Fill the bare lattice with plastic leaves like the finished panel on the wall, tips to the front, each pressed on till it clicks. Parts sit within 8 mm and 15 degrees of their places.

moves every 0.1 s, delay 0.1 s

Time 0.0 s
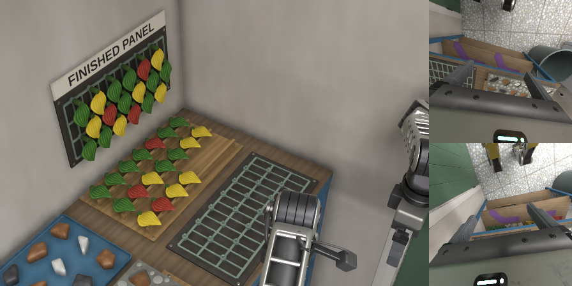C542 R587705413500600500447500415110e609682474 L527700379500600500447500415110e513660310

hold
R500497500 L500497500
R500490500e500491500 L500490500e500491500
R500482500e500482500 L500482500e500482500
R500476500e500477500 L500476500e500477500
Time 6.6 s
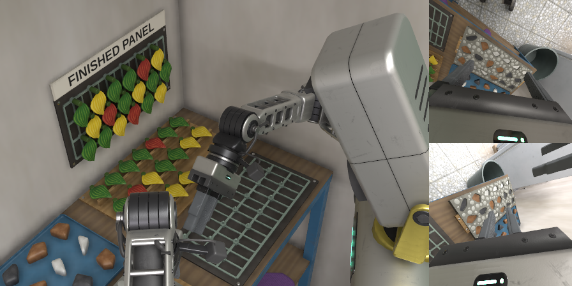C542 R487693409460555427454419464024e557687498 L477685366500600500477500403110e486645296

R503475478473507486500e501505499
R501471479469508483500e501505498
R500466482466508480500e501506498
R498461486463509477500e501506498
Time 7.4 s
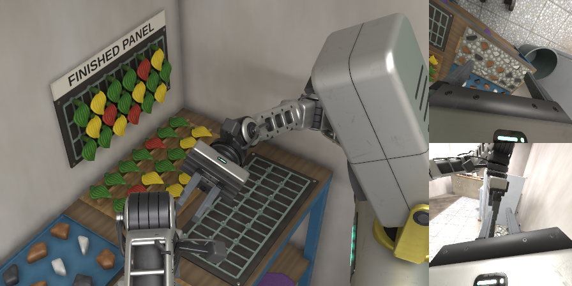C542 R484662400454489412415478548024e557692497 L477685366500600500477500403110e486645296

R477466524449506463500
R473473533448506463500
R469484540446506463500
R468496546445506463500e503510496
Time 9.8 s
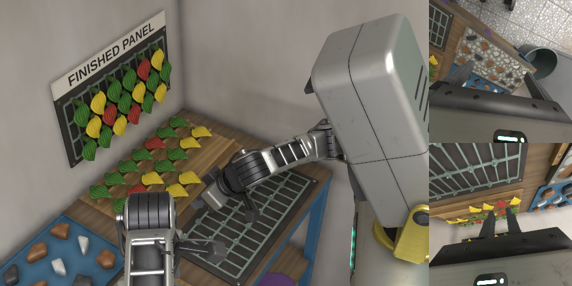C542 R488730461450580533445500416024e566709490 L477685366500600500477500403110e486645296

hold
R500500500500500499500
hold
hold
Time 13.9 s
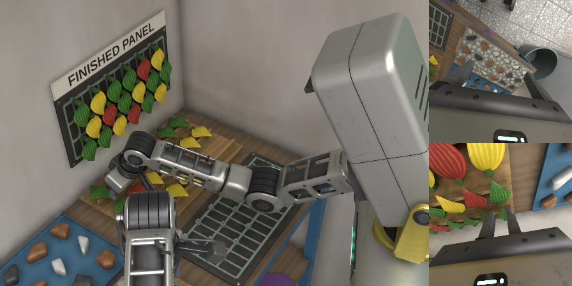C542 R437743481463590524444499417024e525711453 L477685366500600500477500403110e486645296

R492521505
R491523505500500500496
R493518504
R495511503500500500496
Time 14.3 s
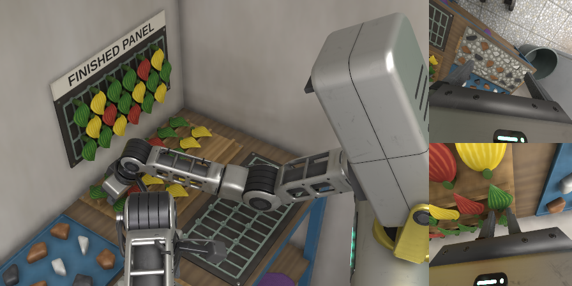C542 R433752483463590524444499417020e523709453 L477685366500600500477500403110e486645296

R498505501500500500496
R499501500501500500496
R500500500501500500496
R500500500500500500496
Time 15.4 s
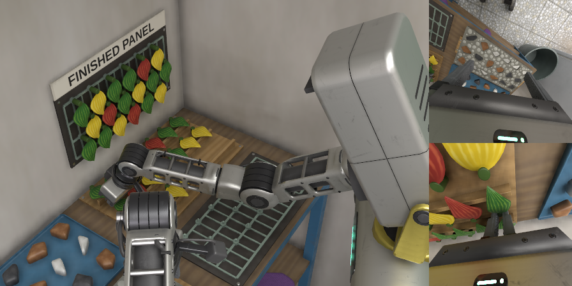C542 R432754484464590525443500417010e522708453 L477685366500600500477500403110e486645296

R499500500
hold
hold
hold
R499495500
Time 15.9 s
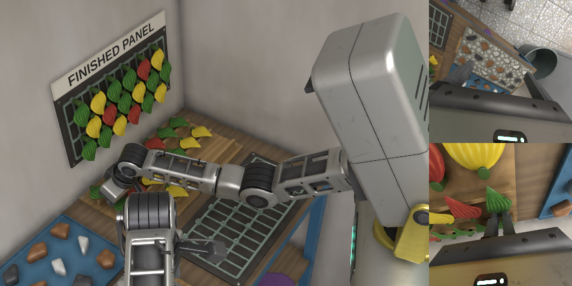C542 R432754484464590525443500418011e522708453 L477685366500600500477500403110e486645296

R500491500
R504486498500500500506
R509484494
R520480487
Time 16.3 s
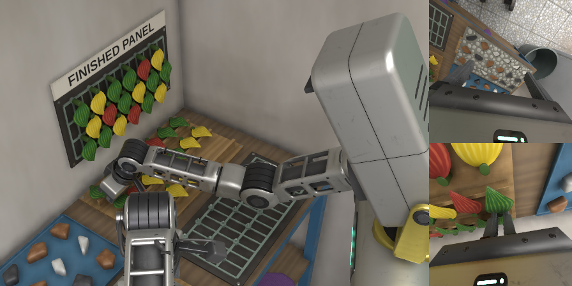C542 R434749483464590525444500417012e524710453 L477685366500600500477500403110e486645296

R532479481
R542487476499500500500
R547496473
R549502472499501500500
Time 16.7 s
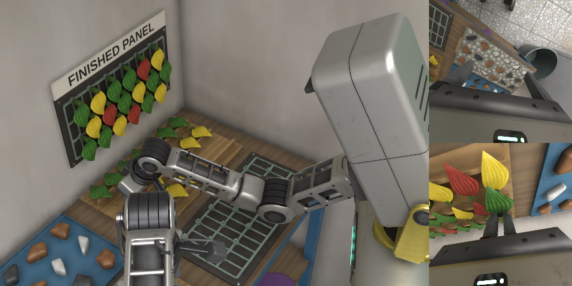C542 R450743473463590524444499417012e536722451 L477685366500600500477500403110e486645296

R549503471
R549504471
R549504471500501500500e539521491
R549504471499501500500
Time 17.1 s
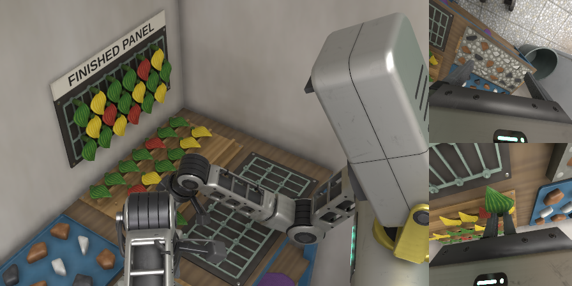C542 R471744460462589525443498418012e553733446 L477685366500600500477500403110e486645296

R549503471
R548503471499501500500
R546504472
R539506477
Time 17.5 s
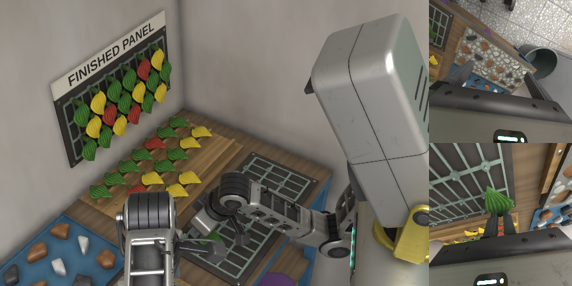C542 R491745448462589524442497419012e570738441 L477685366500600500477500403110e486645296

R531508482
R518511489
R508512495
R502508498
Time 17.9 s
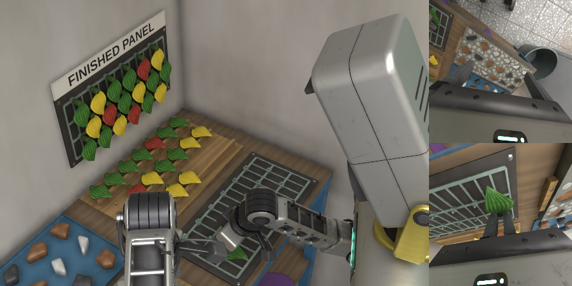C542 R500749443462589524442497419012e580739438 L477685366500600500477500403110e486645296

hold
R500501500
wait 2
R500501500
R500503499
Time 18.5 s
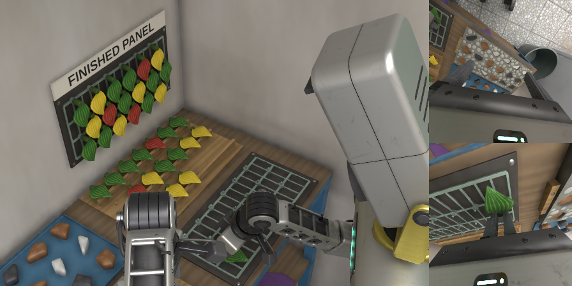C542 R500750443462590524442497419012e581739438 L477685366500600500477500403110e486645296

R500506499
R500506499
R501504500
hold
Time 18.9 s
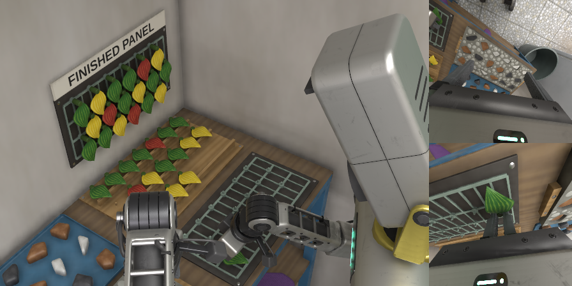C542 R500752442462590524442497419012e583739438 L477685366500600500477500403110e486645296

hold
hold
R500505500500501500492
R500509500
R500511500
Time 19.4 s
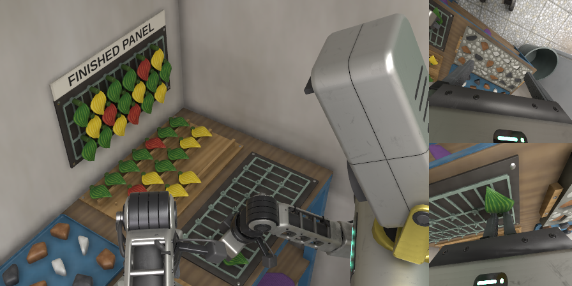C542 R500753442462589524441497419012e583739437 L477685366500600500477500403110e486645296

R500512500
R500506500
R500500500
R500499500
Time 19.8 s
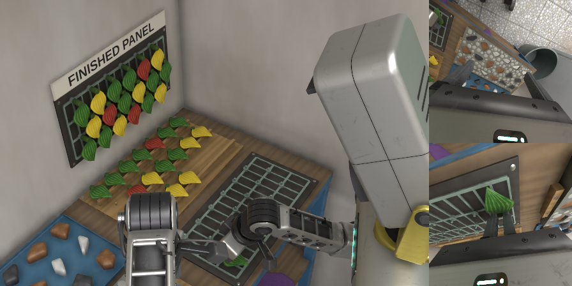C542 R500753442462589525441497419012e583739437 L477685366500600500477500403110e486645296

hold
hold
hold
R500499500500500500512
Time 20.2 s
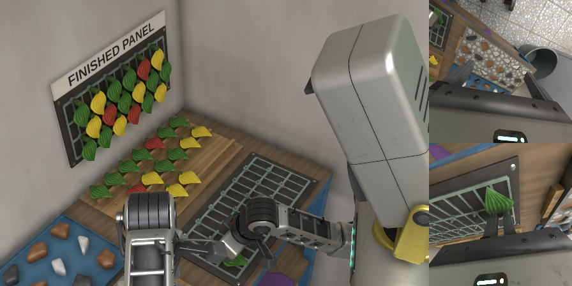C542 R500753442463589524441497419012e583739437 L477685366500600500477500403110e486645296

hold
hold
hold
R500499500
R496494502
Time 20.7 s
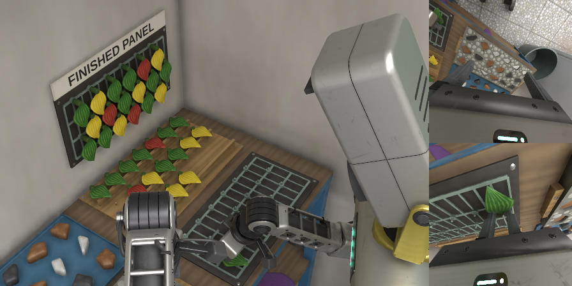C542 R500753442463589525441498419024e583739437 L477685366500600500477500403110e486645296

R492489507
R485484516
R479482525
R476487535e472495521
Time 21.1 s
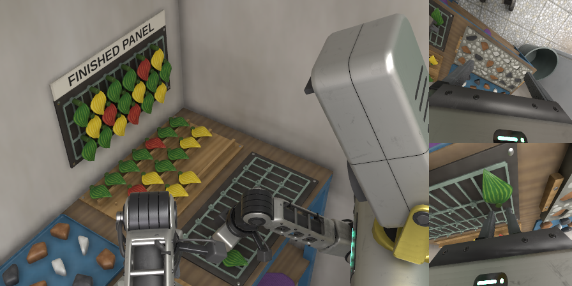C542 R496747447462589524441497419024e573739440 L477685366500600500477500403110e486645296

R476493542500499500500
R477497546500499499500
R477498546
R477498546
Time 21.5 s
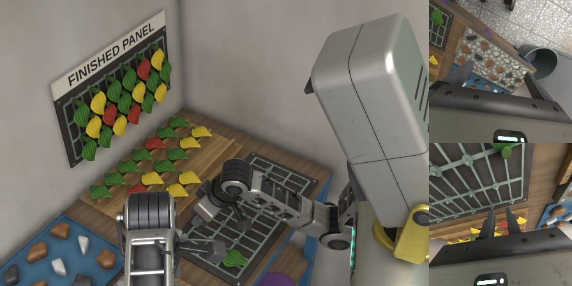C542 R485744465463590524442498419024e564735450 L477685366500600500477500403110e486645296

R477498546500500500500
R477499546500499499500
R477499546
R477498545
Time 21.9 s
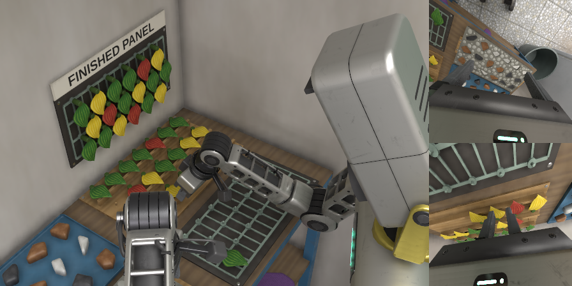C542 R476744485464591523443498418024e555729460 L477685366500600500477500403110e486645296

R477498545501500500500
R478499544
R479499541501499499500
R482499535
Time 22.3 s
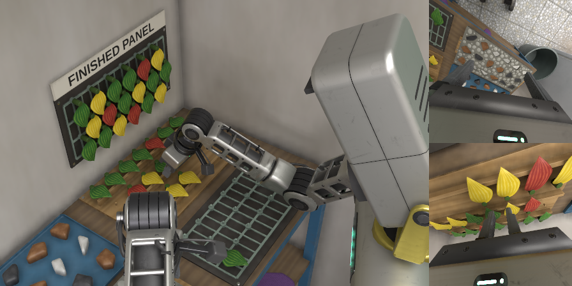C542 R466743504465591523443499418024e546721468 L477685366500600500477500403110e486645296

R486499528
R491499519
R494499512500500499500
R497500506
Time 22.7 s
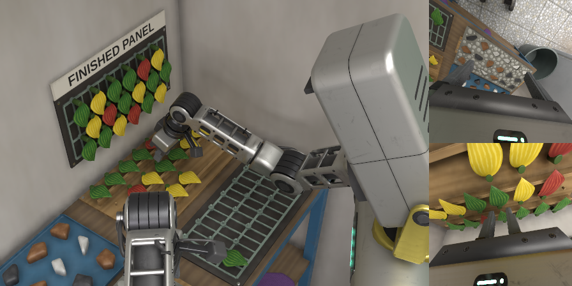C542 R461743515465591523443499418024e541714471 L477685366500600500477500403110e486645296

hold
hold
R500500500
R499501500
R498504501
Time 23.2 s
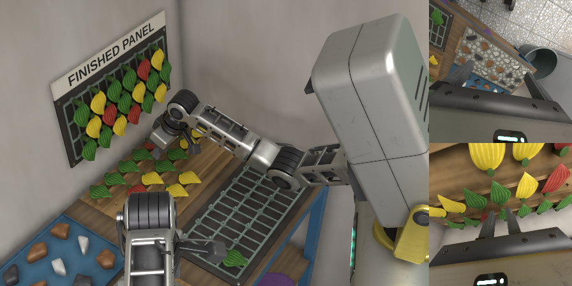C542 R460743516466591523443500418024e540714472 L477685366500600500477500403110e486645296

R496509502501499500500
R494515503
R492519504
R493519504500500501500
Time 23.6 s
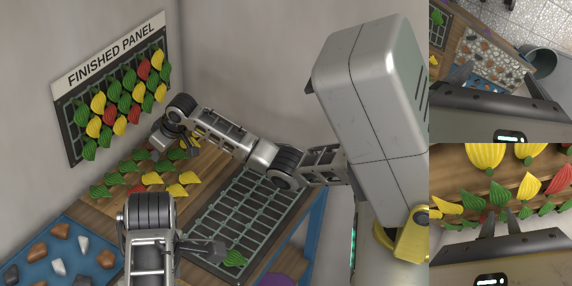C542 R458748517466591523444500417024e539713471 L477685366500600500477500403110e486645296

R494515503500500501496
R496510502
R497506502501500500496
R499504501
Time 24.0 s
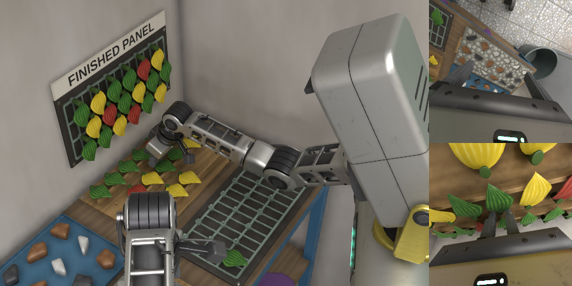C542 R456753519465591524444500417017e538713471 L477685366500600500477500403110e486645296

R500501500500500500496
hold
R500500500500500500497
hold
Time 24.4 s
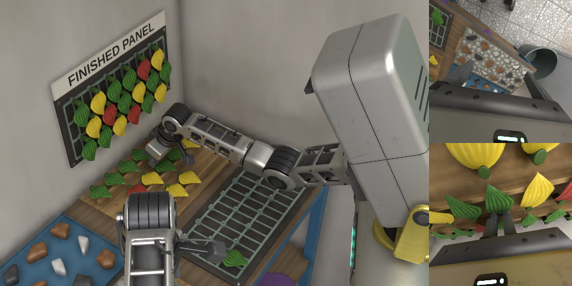C542 R456754519465591524444500417013e537713471 L477685366500600500477500403110e486645296

R500500500500500500497
R500500500500500500497
R500500500500500500497
hold
R500499500500500500497
R500496500
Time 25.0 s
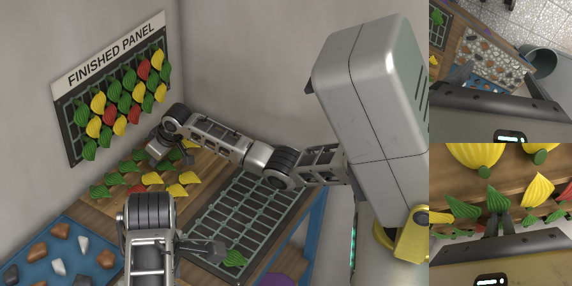C542 R456754519466591524444501417010e538713471 L477685366500600500477500403110e486645296

R500491499
R503487497
R508485494
R516480487
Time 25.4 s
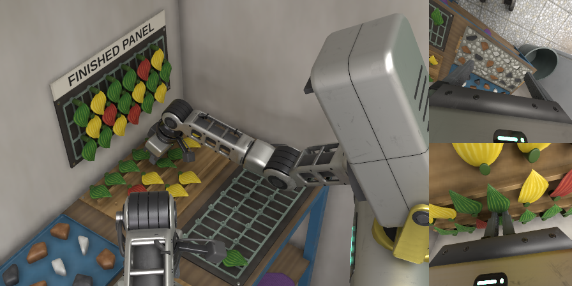C542 R457749517465591524444501417010e539713471 L477685366500600500477500403110e486645296

R523478479
R529485469
R532495462
R533501459499500500500
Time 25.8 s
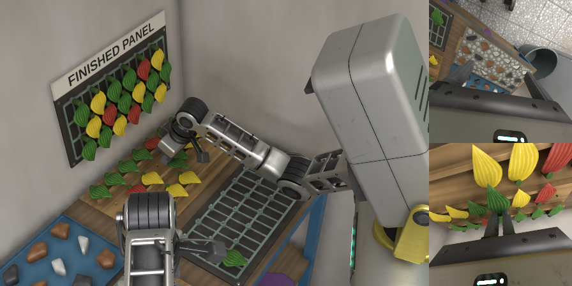C542 R469743505465591524444501417010e549722468 L477685366500600500477500403110e486645296

R533503458
R533504458499501500500
R533504458
R533503458
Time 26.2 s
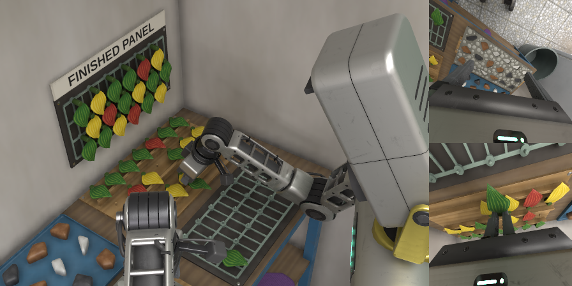C542 R483744487465591524443500418010e562731460 L477685366500600500477500403110e486645296

R532503458
R532504458499500500500
R533504458
R532503459
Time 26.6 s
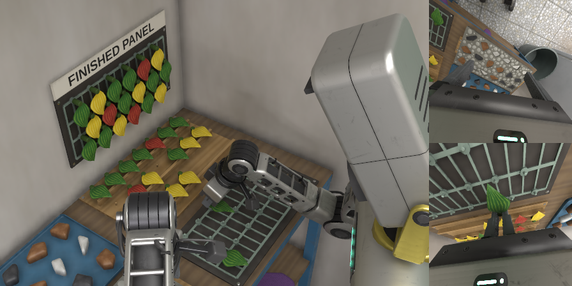C542 R497745469464590523443499418010e575737451 L477685366500600500477500403110e486645296

R530503462
R524507468
R518510476499500500500
R510512487
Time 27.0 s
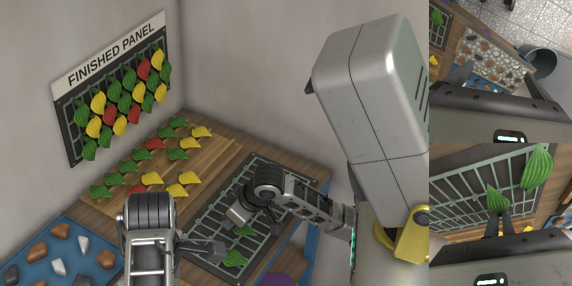C542 R507747455464591523443498418010e586738444 L477685366500600500477500403110e486645296

R504511495
R501507499
hold
R500501500
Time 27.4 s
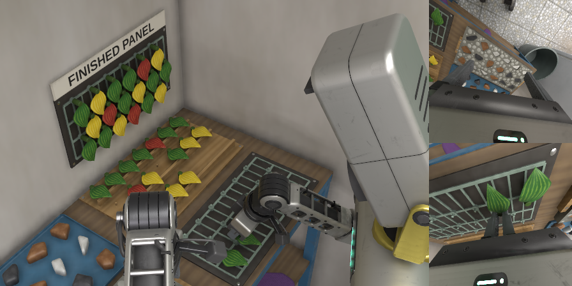C542 R508750454464591523443498418010e590738443 L477685366500600500477500403110e486645296

hold
R500500500
hold
R500499499
R500502499
R500505499
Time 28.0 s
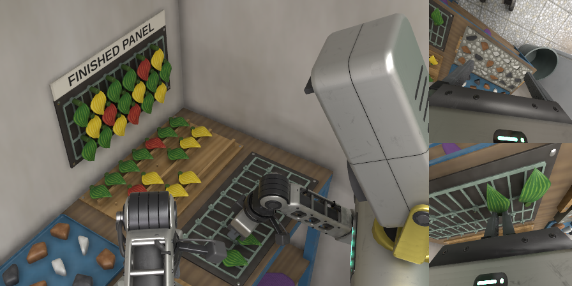C542 R508751454464591522443498418010e590738442 L477685366500600500477500403110e486645296

R500505500
hold
hold
R500501501
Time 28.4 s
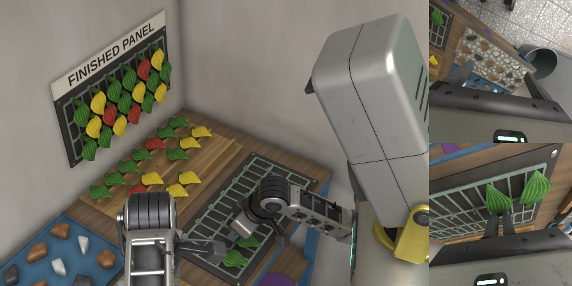C542 R508752454464591522443498418011e591738442 L477685366500600500477500403110e486645296

R499499501500500500506
R500499501
R501499501
R502499500
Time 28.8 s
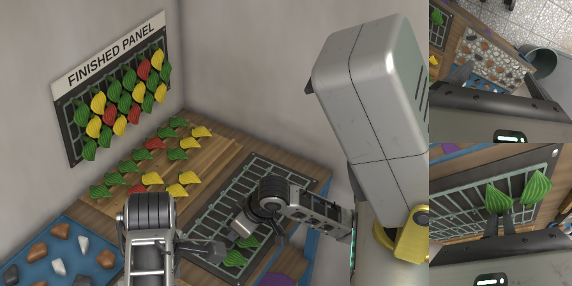C542 R508751454464591522443498418012e590738442 L477685366500600500477500403110e486645296

R502500500
R502500499
R501500498
R500500498
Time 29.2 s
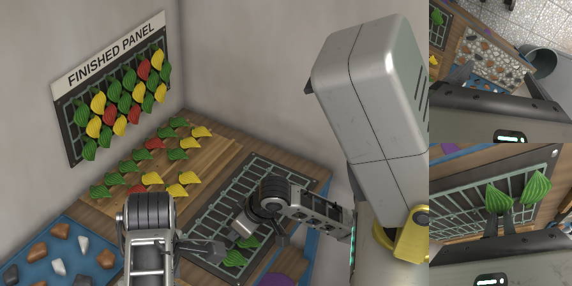C542 R508751454464590523443498418012e591738442 L477685366500600500477500403110e486645296

R499501499
R500501500500500500506
hold
hold
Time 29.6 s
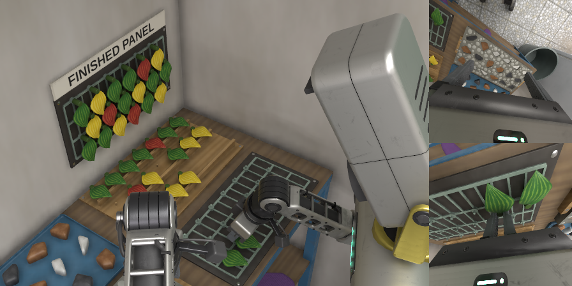C542 R508752454464590523443498418012e591738442 L477685366500600500477500403110e486645296

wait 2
R500505500500500500492
R501510500
R501511500
R501511500
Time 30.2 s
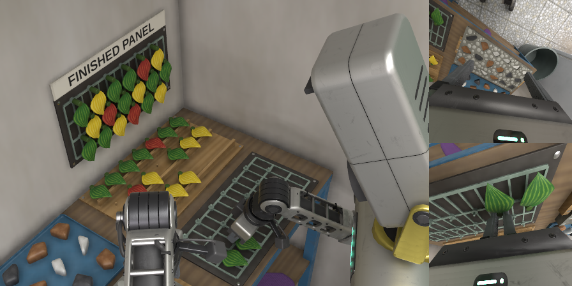C542 R508753454463590523443498418012e592737442 L477685366500600500477500403110e486645296

R501506500499500498500
R501500500
R501498500
hold
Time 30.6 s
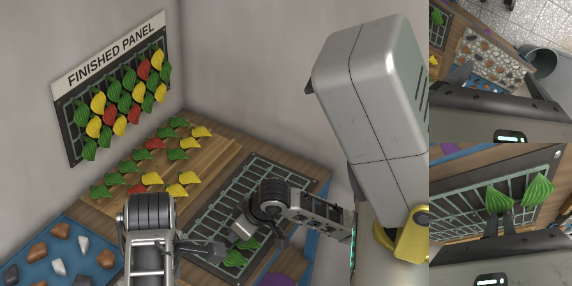C542 R508753454464590523443499418012e591738442 L477685366500600500477500403110e486645296

hold
hold
R501498500500500500512
hold
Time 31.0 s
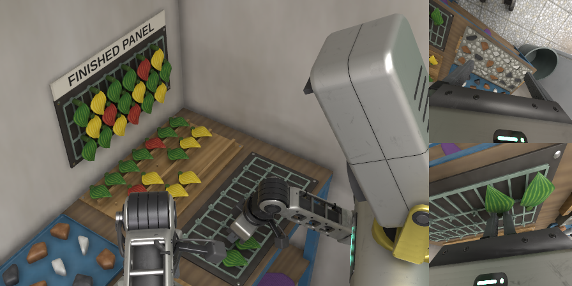C542 R508753454464591523443499418014e591738442 L477685366500600500477500403110e486645296

hold
hold
R499499500
R495494503
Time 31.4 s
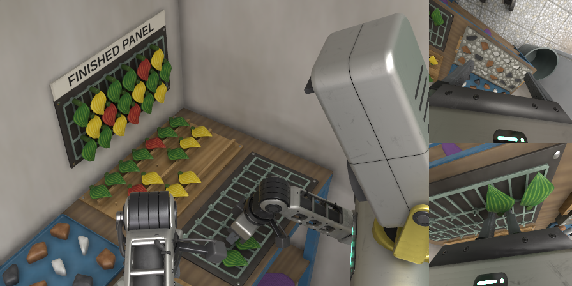C542 R508752454464591523443499418024e591738442 L477685366500600500477500403110e486645296

R490489507
R481485516
R472483524
R466487532
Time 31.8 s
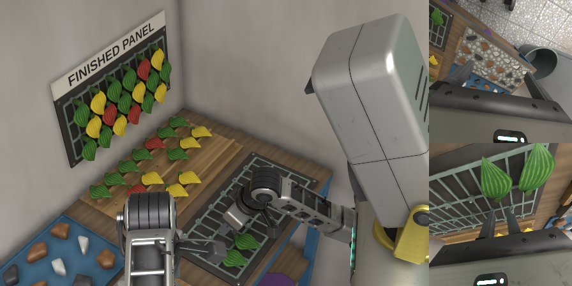C542 R500746460464591523443498418024e579738446 L477685366500600500477500403110e486645296

R463493537
R462496539
R462496539501500500500
R463497537
